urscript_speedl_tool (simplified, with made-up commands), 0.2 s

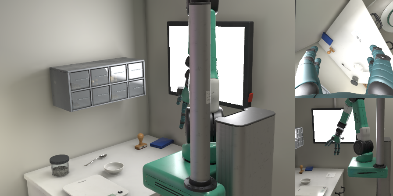R 138 432 1486, -17 89 42, 0 43 -90, 126, tips 18 -74 147, 18 74 147, -18 74 147, -18 -74 147. Camera 1530, -1 23 97, 100 4 0

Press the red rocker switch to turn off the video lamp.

speedl(in_tool([0.072, 0.101, -0.120, -0.16, -0.16, 0.74]), a=5)
rq_move(0)
set_thumb([0.000, 0.000, 0.000])
set_index([0.000, 0.000, 0.000])
set_middle([0.000, 0.000, 0.000])
set_ring([0.000, 0.000, 0.000])
